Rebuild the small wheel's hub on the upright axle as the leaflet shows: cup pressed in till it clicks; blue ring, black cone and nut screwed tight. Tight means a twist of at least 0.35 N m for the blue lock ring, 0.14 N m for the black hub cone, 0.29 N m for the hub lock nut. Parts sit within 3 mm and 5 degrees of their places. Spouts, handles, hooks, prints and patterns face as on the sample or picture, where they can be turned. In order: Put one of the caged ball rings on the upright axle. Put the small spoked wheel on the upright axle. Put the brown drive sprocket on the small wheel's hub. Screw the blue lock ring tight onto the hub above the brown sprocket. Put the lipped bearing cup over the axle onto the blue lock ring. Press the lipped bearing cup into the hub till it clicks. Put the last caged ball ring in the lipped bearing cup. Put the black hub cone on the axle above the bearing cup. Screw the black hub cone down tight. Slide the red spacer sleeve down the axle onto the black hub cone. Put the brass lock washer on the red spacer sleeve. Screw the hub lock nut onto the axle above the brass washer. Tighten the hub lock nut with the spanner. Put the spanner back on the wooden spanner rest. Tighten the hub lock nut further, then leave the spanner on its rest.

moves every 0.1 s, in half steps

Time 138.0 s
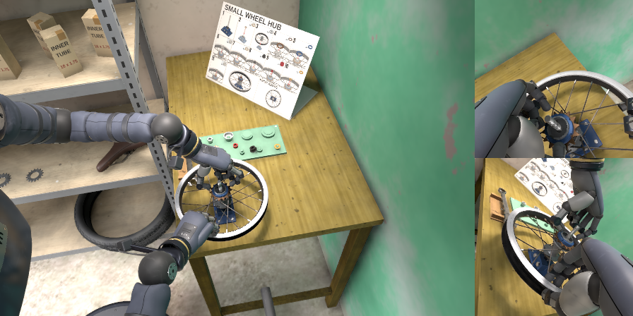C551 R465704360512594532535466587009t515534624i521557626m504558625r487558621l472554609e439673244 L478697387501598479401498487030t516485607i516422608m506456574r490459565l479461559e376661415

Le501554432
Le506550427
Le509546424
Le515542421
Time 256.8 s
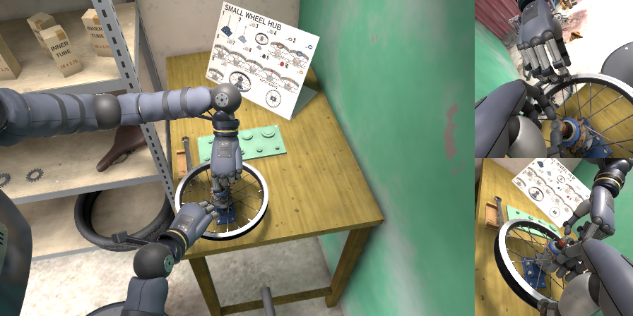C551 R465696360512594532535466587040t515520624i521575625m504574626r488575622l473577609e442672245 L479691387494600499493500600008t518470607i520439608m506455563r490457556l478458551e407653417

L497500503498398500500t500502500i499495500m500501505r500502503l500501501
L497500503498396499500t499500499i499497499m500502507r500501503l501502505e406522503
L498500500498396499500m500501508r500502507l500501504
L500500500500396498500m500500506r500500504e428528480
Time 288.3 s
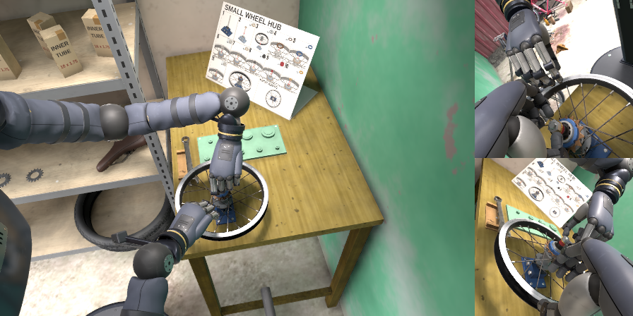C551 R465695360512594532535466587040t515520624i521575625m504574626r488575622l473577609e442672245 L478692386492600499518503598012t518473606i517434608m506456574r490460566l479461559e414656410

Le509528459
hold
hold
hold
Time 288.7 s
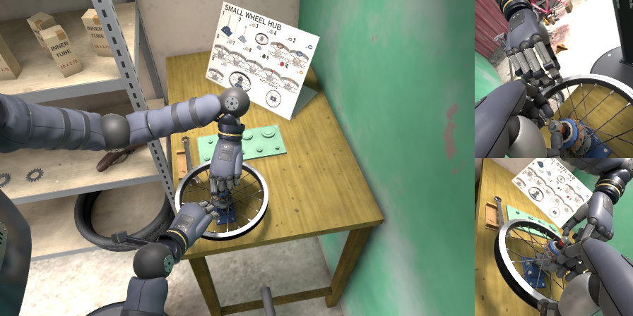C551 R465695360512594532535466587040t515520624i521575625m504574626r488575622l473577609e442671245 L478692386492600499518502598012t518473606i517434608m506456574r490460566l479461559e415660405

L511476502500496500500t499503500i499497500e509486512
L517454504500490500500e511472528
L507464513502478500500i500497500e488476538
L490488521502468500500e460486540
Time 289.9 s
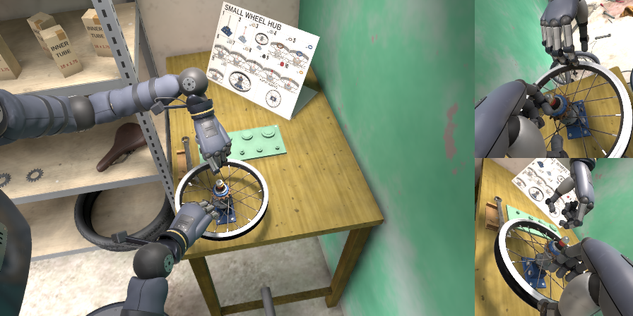C551 R465695360512594532535466587040t515520624i521575625m504574626r488575622l473577609e442672245 L471689401495600497452500588017t517476606i517430608m506456574r490460566l479461559e390656420

L480508527502464500500
L479508525502464500500
L479510525502464500500
L480510527502464500500
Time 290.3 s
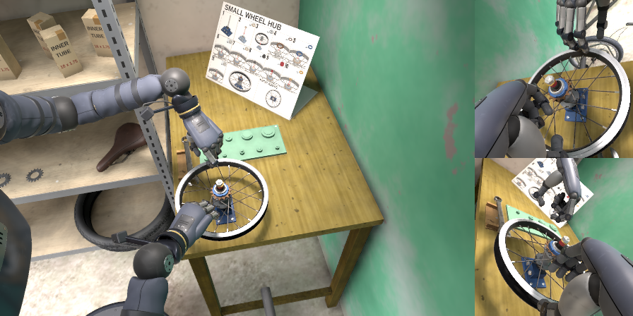C551 R465696360512594532535466587040t515520624i521575625m504574626r488575622l473577609e442672245 L466691406496600497430499571017t517476606i517430608m506456574r490460566l479461559e378656420

L480510527502466500500
L478512528502466500500
L479512525501464498500
L479514525501464498500e458514479
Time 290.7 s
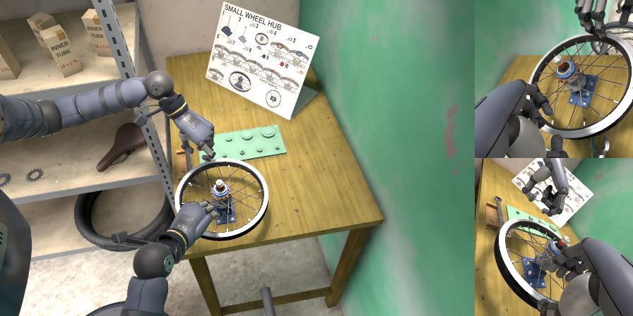C551 R465696360512594532535466587040t515520624i521575625m504574626r488575622l473577609e442672245 L462693413498600497413499549017t517476606i517430608m506456574r490460566l479461559e368657418

L478514528502464500500e462514476
L478514528502464500500
L480514527502464500500
L479514525502464500500
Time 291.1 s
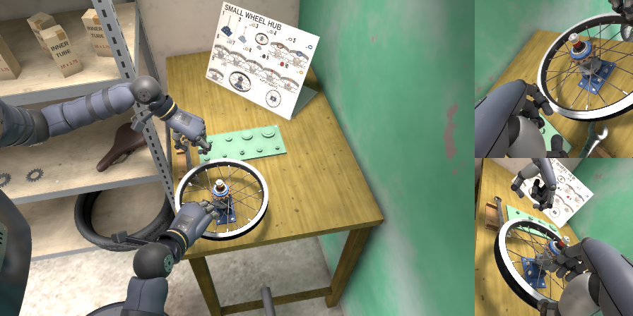C551 R465695360512594532535466587040t515520624i521575625m504574626r488575622l473577609e442672245 L457697419499600498403499524017t517476606i517430608m506456574r490460566l479461559e359660413

L479514525502464500500
L479514525502464500500
L479514525502464501500
L481514525502466500500
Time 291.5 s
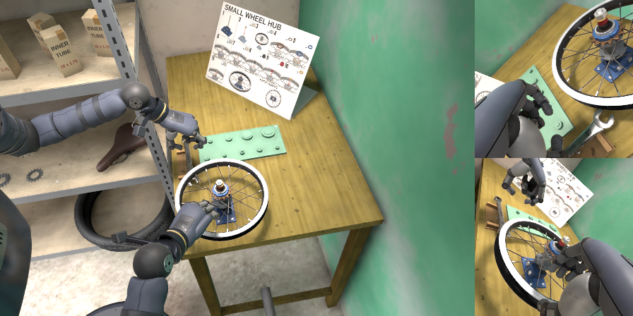C551 R465695360512594532535466587040t515520624i521575625m504574626r488575622l473577609e442672245 L453700425499600499400499496017t517476606i517430608m506456574r490460566l479461559e354663406

L481516525504468499500
L482520521502472500500
L491526512502482500500
L497532505500492500500
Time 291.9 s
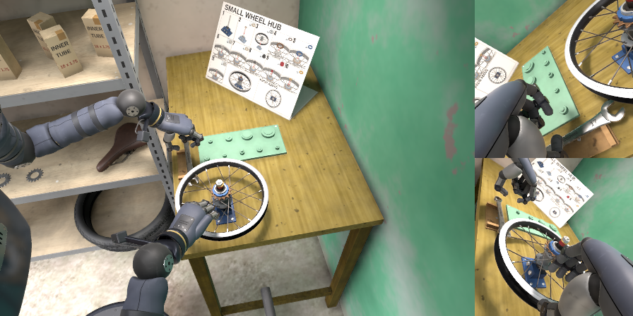C551 R465695360512594532535466587040t515520624i521575625m504574626r488575622l473577609e442672245 L450705428500600500402500479017t517476606i517430608m506456574r490460566l479461559e351666400

L498522500
hold
L500500500
L500500500
hold
Lt501502504i499496505m500500504
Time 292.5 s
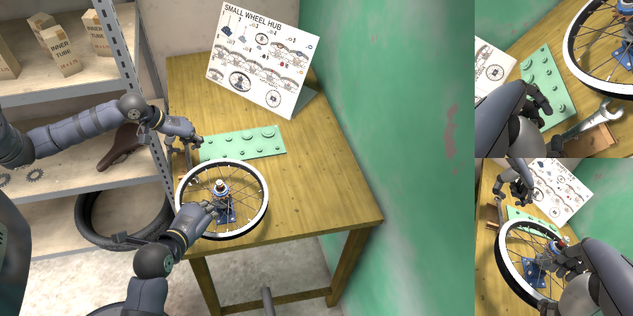C551 R465695360512594532535466587040t515520624i521575625m504574626r488575622l473577609e442672245 L450707429500600500402500478017t517476606i517430608m506456574r490460566l479461559e351667399

Lt501511514i500485515m499495523
Lt500524517i501473516m498472544
Lt498530512i506472509m498446544
Lt499525503i506481501m499450525
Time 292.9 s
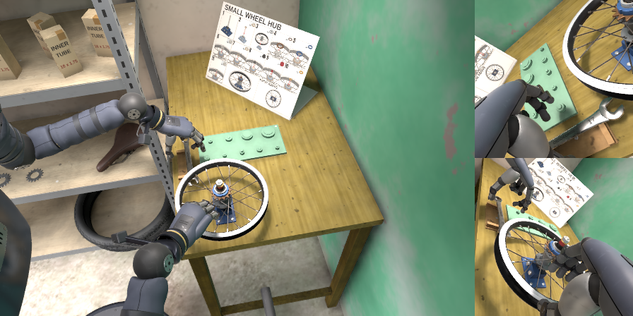C551 R465695360512594532535466587040t515520624i521575625m504574626r488575622l473577609e442672245 L450707429500600500402500478081t516504625i520398625m504417624r490460566l479461559e351667399

Lt498513499i505492499m503465506
Lm502485500
Lm502493499
L500502500t499496501i501507501m501504499
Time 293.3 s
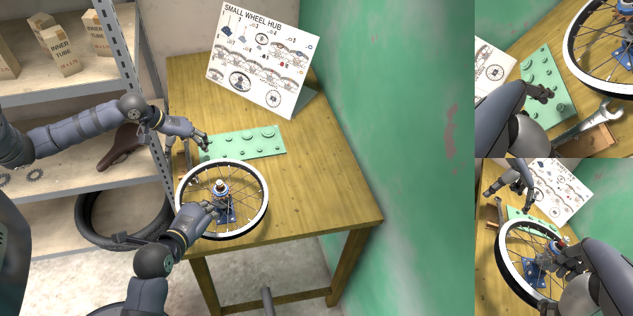C551 R465695360512594532535466587040t515520624i521575625m504574626r488575622l473577609e442672245 L450707429500600500402500478096t515512623i523394624m506395625r490460566l479461559e351667399

L500512500t500489501i500515501m500511499
L500522500t500487501i500514501m500512500
L500526500t500488500i500512500m500513500
L500526498502502500500t500489500i500512500m500513501
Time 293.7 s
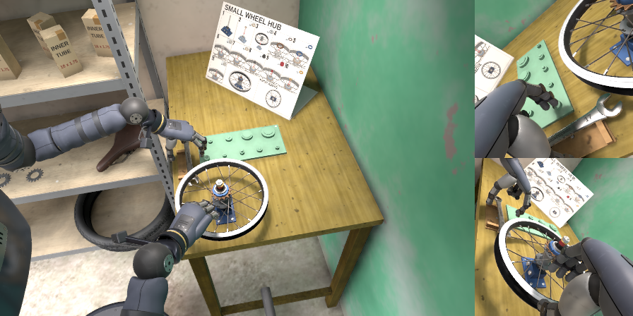C551 R465696360512594532535466587040t515520624i521575625m504574626r488575622l473577609e442672245 L450712429500600500402500478070t515496624i524413626m506411625r490460566l479461559e351667398

L500522498t500488500i500511500m500512500
L500518500t500488500i500512500m500512500
L500516500t500489500i500512500m500512500
L500514500t500490500i500505500m500510500
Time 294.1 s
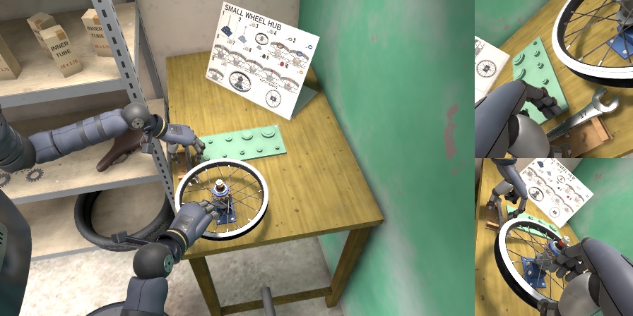C551 R465695360512594532535466587040t515520624i521575625m504574626r488575622l473577609e442672245 L450716429500600500402500479040t515482625i524428626m506426625r490460566l479461559e351668397

L500514500t500492500i500504500m500505500
L500514498t500497500m500503500
L500508498m500501500
Lt500493499i500505499m500505499r500500499l500499499
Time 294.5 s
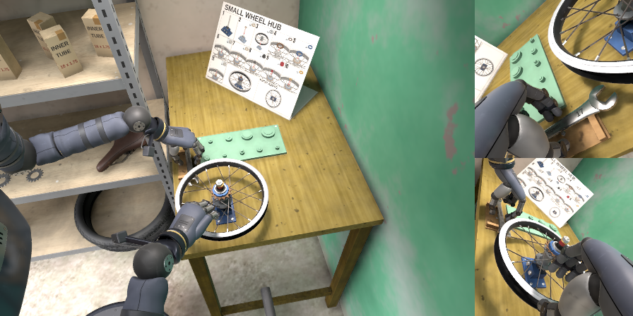C551 R465695360512594532535466587040t515520624i521575625m504574626r488575622l473577609e442672245 L450718429500600500402500479032t515477625i524430626m506431625r490460566l479461559e352668396

Lt500498500i500501500m500501500l500499500
L500500500m500499500
Li500498500
Lr500500501
Lt500495500i500505500m500505500
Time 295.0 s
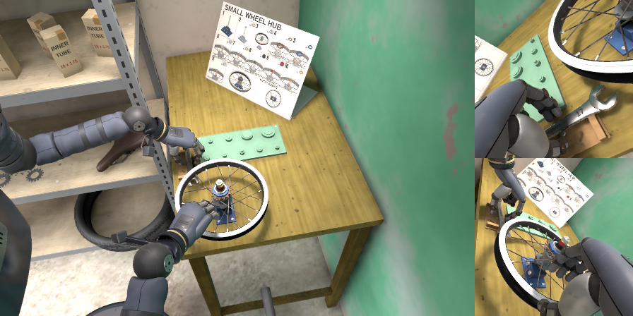C551 R465695360512594532535466587040t515520624i521575625m504574626r488575622l473577609e442672245 L450718429500600500402500479029t515475625i524431625m506431625r490460566l478460559e352668396

Lt500494500i500504500m500505500
Lt500494500i500505500m500505500
Lt500495500i500505500m500505500
Lt500495500i500505500m500505500
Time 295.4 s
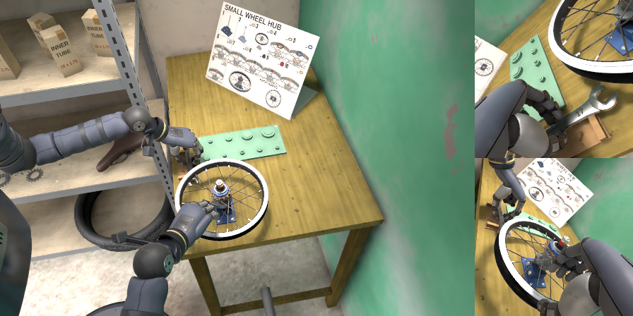C551 R465695360512594532535466587040t515520624i521575625m504574626r488575622l473577609e442672245 L450718429500600500402500479016t515468625i524437625m506437625r490460566l478460559e352668396

Lt500495500i500505500m500505500
Lt500498499i500501499m500501499
Lt500493497i499503498m500502498r500500498l501500499
Lt501489496i499505498m500504498r500500497l501500497
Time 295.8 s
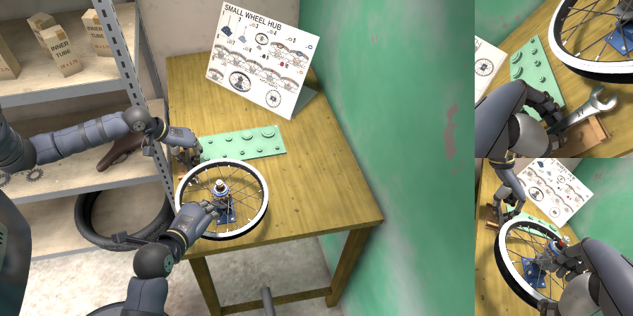C551 R465696360512594532535466587040t515520624i521575625m504574626r488575622l473577609e442672245 L450718429500600500402500479014t515467625i524439625m506439625r490460566l479460559e352668396

Lt501488496m500505498r500500497
Lt501489497r500500497l500500497
Lr500500497
Lr500500497l500500498
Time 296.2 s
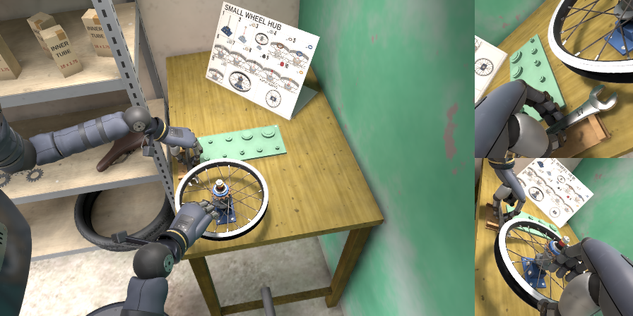C551 R465695360512594532535466587040t515520624i521575625m504574626r488575622l473577609e442672245 L450718429500600500402500479013t515466624i524439625m507439625r490460562l479460555e352668396

Li499506498r500500497l501499498
hold
L497490503r500499497l500499498
L490474510
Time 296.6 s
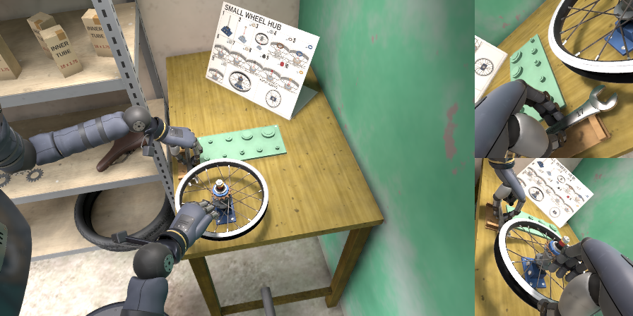C551 R465696360512594532535466587040t515520624i521575625m504574626r488575622l473577609e442672245 L449717429500600500402500479013t515466624i524439625m507439625r491460559l479459553e351668397

L480454521e485484516
L469438534r499499499l500499499e478476521
L471422527500498500500
L487408507500496500500
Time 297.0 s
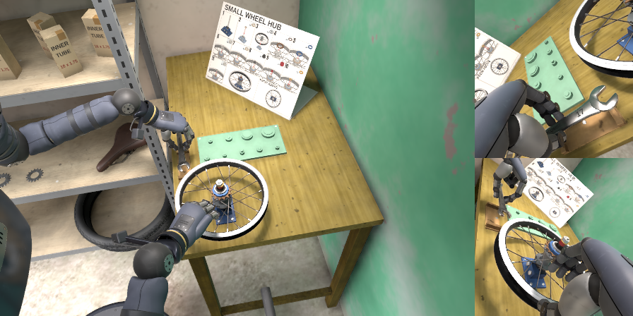C551 R465695360512594532535466587040t515520624i521575625m504574626r488575622l473577609e442671245 L444705435500600501402501478013t515466624i524439625m507439625r490459557l478458552e347663401

L498414484500486500500r500499499l500500499
L502440463500474502500
L503466452500468502500
L503486450500464500500
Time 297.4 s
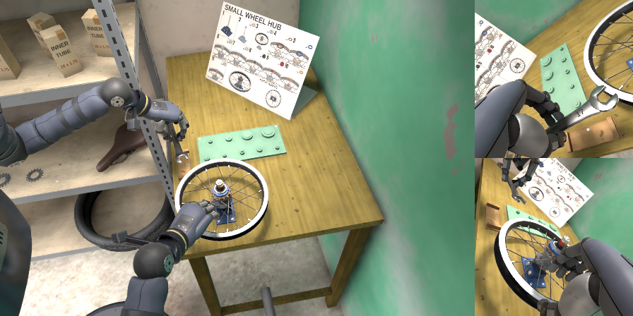C551 R465696360512594532535466587040t515520624i521575625m504574626r488575622l473577609e442672245 L444691428500600501407500462013t515466624i524439625m507439625r490458556l478458551e347665399

L501496451500464500500
L501498451502464500500
L501496451502464500500
L501496451500464500500
